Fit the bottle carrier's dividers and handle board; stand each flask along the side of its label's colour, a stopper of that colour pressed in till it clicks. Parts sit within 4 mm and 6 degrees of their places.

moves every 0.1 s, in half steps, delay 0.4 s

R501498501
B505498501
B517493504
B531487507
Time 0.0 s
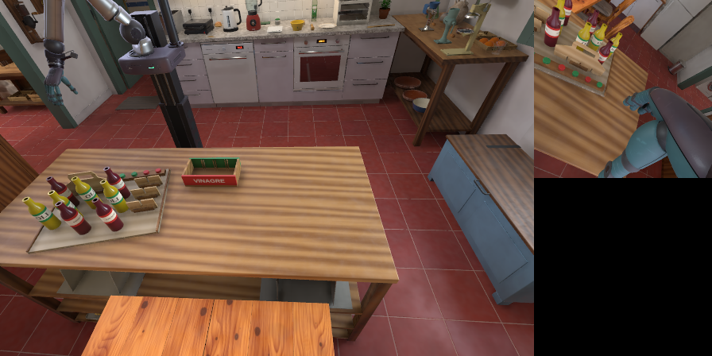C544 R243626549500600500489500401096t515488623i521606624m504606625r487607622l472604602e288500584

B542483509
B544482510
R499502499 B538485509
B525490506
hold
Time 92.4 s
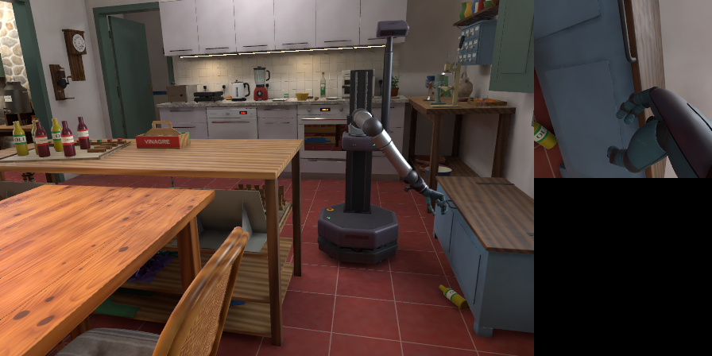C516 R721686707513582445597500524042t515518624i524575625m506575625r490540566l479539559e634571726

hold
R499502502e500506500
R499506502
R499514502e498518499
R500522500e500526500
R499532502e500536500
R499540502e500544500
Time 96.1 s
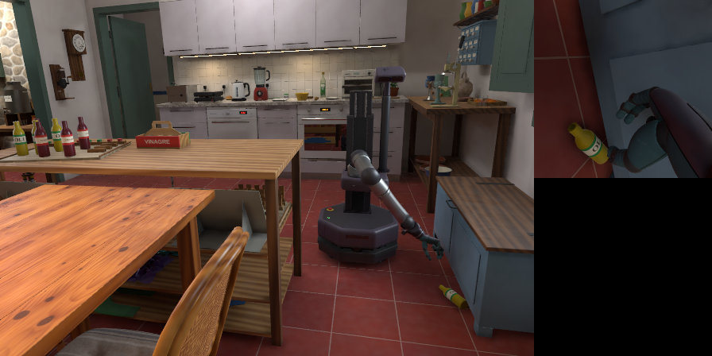C516 R721752707513583445597500524042t515518624i524575625m506575625r490540566l479539559e634637726

R500546500e500548500
R500544500e500546500
R500540500e500542500
R500532500e499534497
R500524500
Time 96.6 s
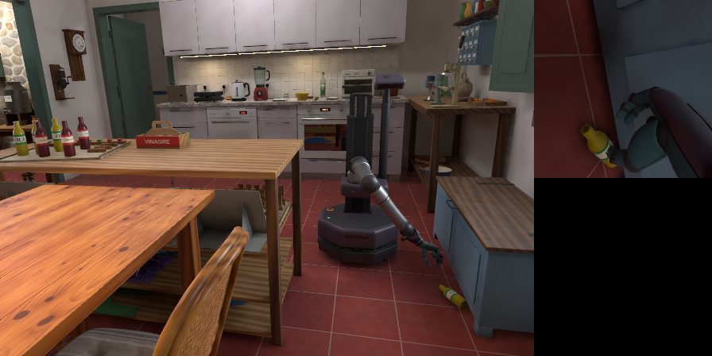C516 R721763707513583445597500524042t515518624i524575625m506575625r490540566l479539559e634648726

hold
Re500508500
hold
hold
hold
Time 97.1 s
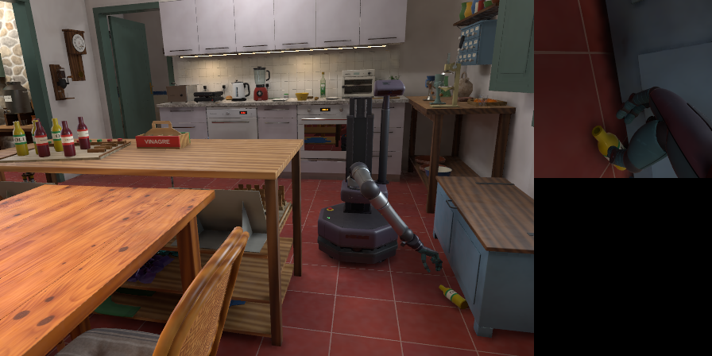C516 R721770707513583445597500524042t515518624i524575625m506575625r490540566l479539559e634656726

R500500500
R505506496
R511514491
R517522482
R521530476
R526540469
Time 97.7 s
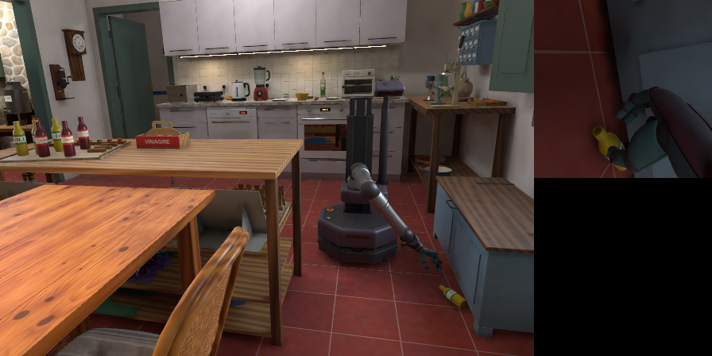C516 R721771707513583445597500524042t515518624i524575625m506575625r490540566l479539559e634656726

R529548464
R527554463500498500500
R523554462
R516550465
R511544469
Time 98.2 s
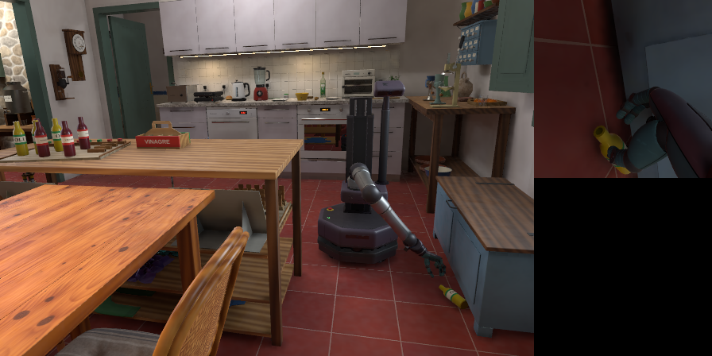C516 R726777702513583445597500524042t515518624i524575625m506575625r490540566l479539559e636663726

R507534476
R505526482
R502516489
hold
hold
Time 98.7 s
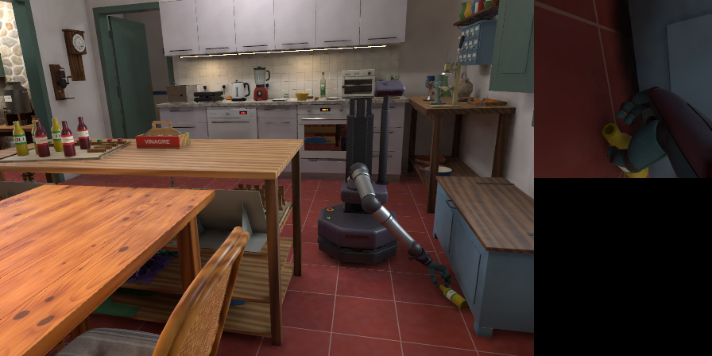C516 R730787695514583445597501525042t515518624i524575625m506575625r490540566l479539559e638678729

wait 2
Rt500504500i500495500m500495500
hold
Rt500504500m500495500
Rt500503500i500496500m500495500
Rt500503500i500496500m500495500
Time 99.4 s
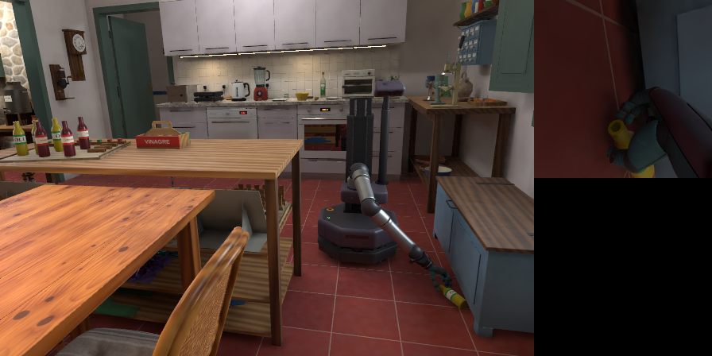C516 R730790693514583445597500525042t515518624i524575625m506575625r490540566l479539559e637684731

Rt500503500i500496500m500495500
Rt500503500i500496500m500495500
Rt500504500i500496500m500495500
Ri500496500m500494500
Rt500498500i500495500m500499499
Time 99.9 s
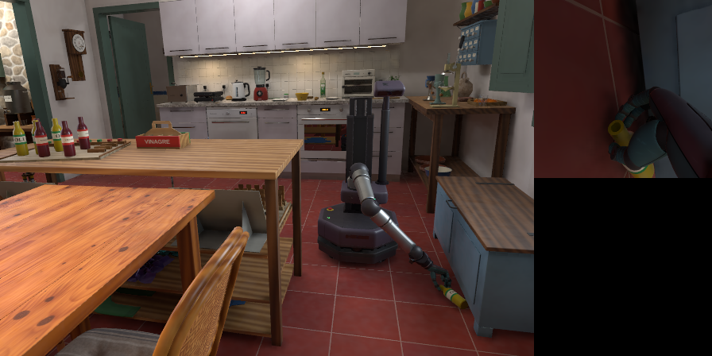C516 R730790693514583445597500525029t515524624i524568625m506568625r490540566l479539559e637684731

Ri500495500m500500499
Ri500495500
Ri500495500
Rt500502500i499499500
Rt501511498i499497498m500496498r500500499l500500499
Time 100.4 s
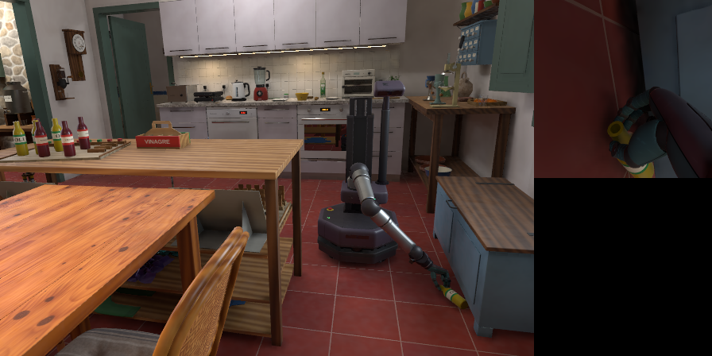C516 R730790693514583445597500525021t515526624i524562625m507562626r490540566l479539559e637684731

Rt501515497i498496498m499494498r500500497l500500497
Rt501511498m500496499
Rt500511498i499493498m500495499r500500497
Rt501513497i499492497m500494498r500500497l501501498e491510503
Rt501514496i499491497m499493497l501501498
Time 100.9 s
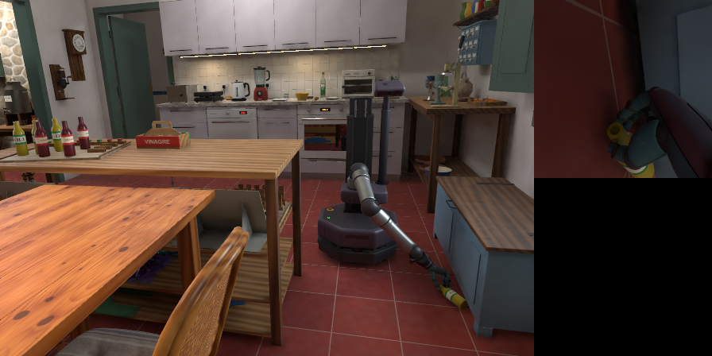C516 R730790693514583445597500525020t515525624i524559625m507562625r490540566l479539559e637684731

R496496499501498498500t501517495i498490497m499491497r500500497l501501498
R487492501500492500500r500500497l500500498
R473492504500484500500l500500498
R459492506500476500500r500501497l500500498
R447494508500468500500t501519495i498490496l500501498e422534527
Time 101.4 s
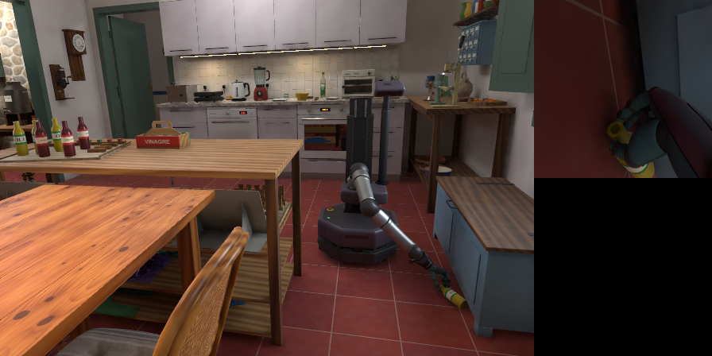C516 R730790693514583445597500525018t515527624i524558625m506561625r490540561l479540555e636685731

R438492506498464499500t501521494i498489496m500490496e422532530
R432492507500462500500t502523493i498488495m500489495r500501499e431526528
R431490506501462498500l500501499e442516521
R431486506501462498500r499501499
R431480506500464500500
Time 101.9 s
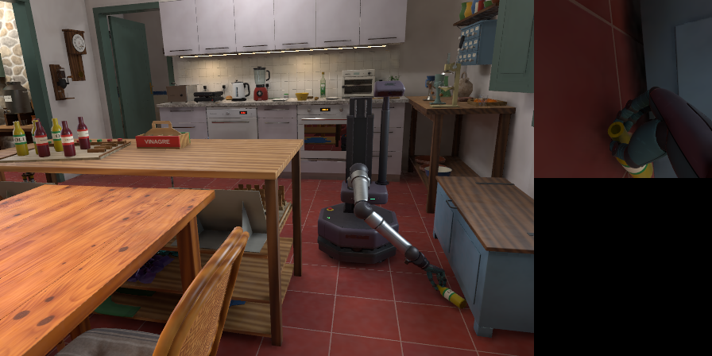C516 R725789694520583447593500537017t515527624i524558625m506561625r490541557l479540552e626689734

R434470511500468500500
R442462519500478500500i498489496r500502500
R452454525500486500500
R462446528
R472438524
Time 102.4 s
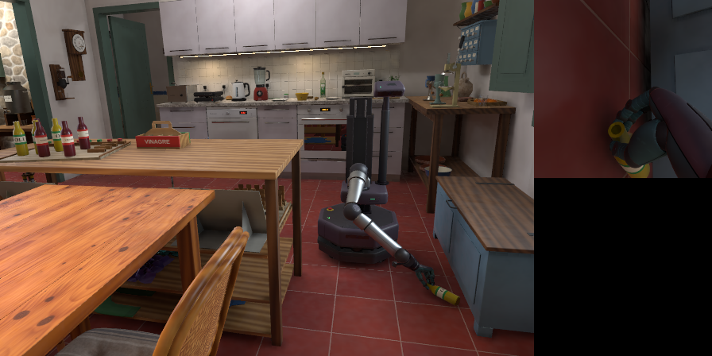C516 R711788696534582455580500560016t515527624i524557625m507560625r490542556l478542551e613692738

R483432518
R497430505
R513432492500502500500
R526438479502506501500
R538444472503512502500e536446469
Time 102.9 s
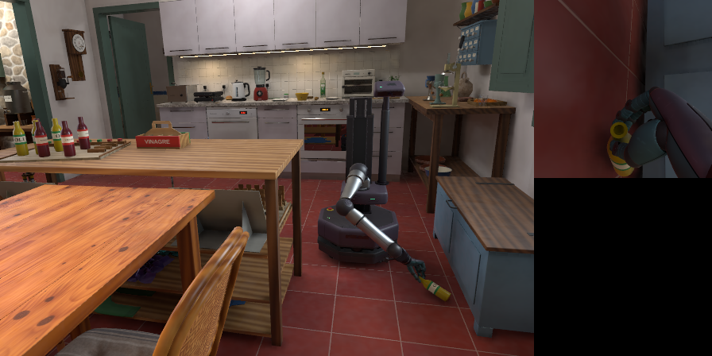C516 R701778700539582459573500569016t515528624i525557625m507560625r490543556l478542551e602684740

R547452466507516504500
R551458464510522507500
R550464461515526510500
R547470462518526512500i497492497
R543474461520526513500
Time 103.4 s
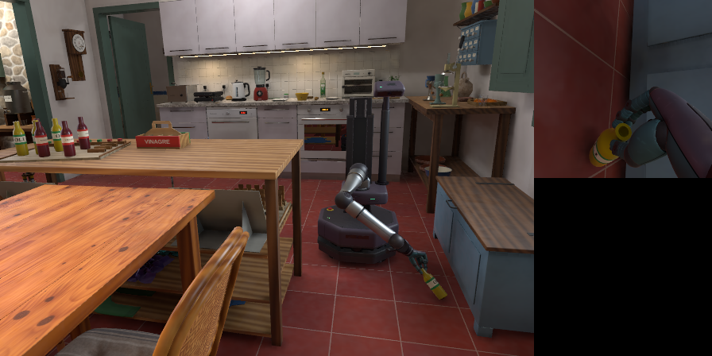C516 R704765698537583459575500567015t515528624i525556625m507560625r490543556l478542551e602673736

R539478464522526515500
R532480464523526513500m498488494
R528482461524526511500
R526484462524526511500
R522486460525528510500
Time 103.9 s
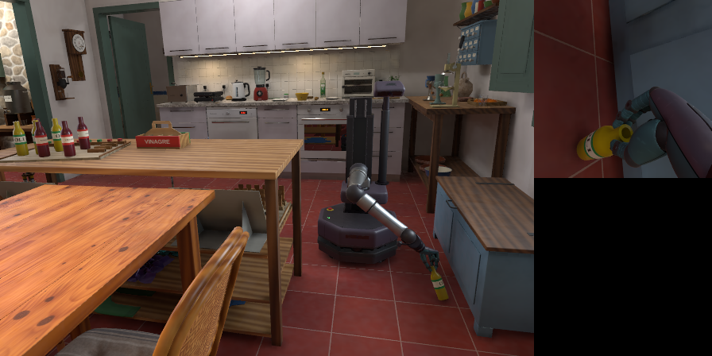C516 R714759691523590463585499553015t515528624i523556625m507560625r490543556l478542551e617661729

R518486462525528510500
R514486461524528507500
R512486460523528506500
R508490460523528506500
R505492465521526505500
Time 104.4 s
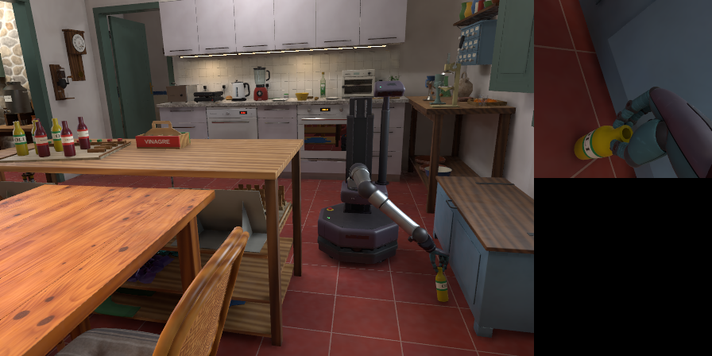C516 R719756683509597477593500536015t515528624i523556625m505560625r490543556l478542551e632656726

R502494472517522504500
R501492481511516502500
R499494490
hold
hold
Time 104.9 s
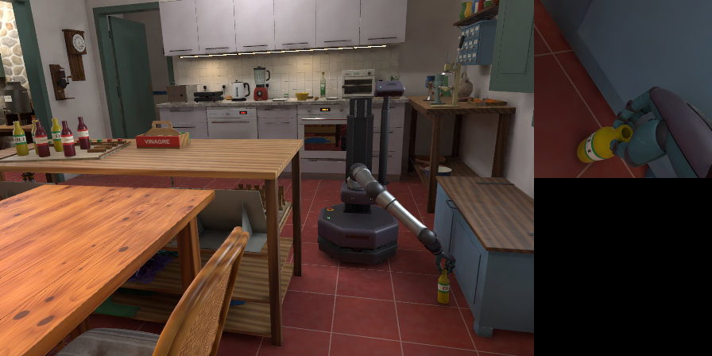C516 R721755676501600494599500516015t515528624i523556625m505560625r490543556l478542551e642658725

R500496500500500500500
hold
hold
hold
R500492500t501522492i499492497
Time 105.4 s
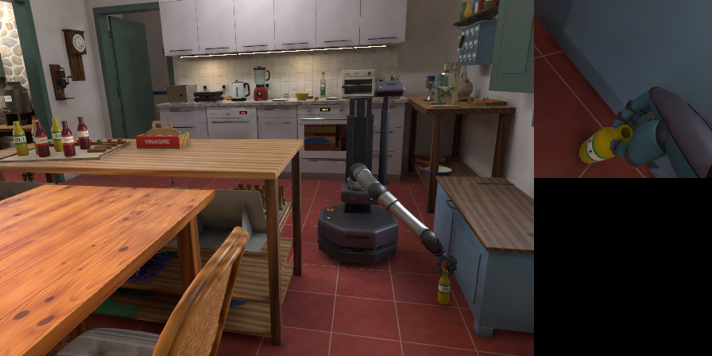C516 R721755673500600499600500509015t515528624i523556625m505560625r490543556l478542551e644659726

R500486500e500492500
R500478500e500484500
R500470500e502476501
R500462500e503468499
R499454502e503460499
